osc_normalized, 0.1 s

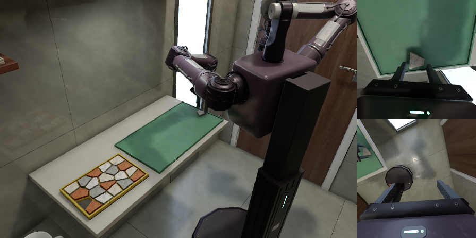R 355 -367 313, 0 0 -100, 0 -100 0, 110. L 477 -53 46, 0 0 -100, 100 7 0, 53. Base. Camera -572 862 908, 67 -48 -56, -56 -82 3

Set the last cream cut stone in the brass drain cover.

[0.000, 0.000, 0.000, 0.000, 0.000, 0.000, -1.00, 0.005, 0.006, 0.002, 0.000, 0.000, 0.000, 0.03, 0.000, 0.000, 0.000]
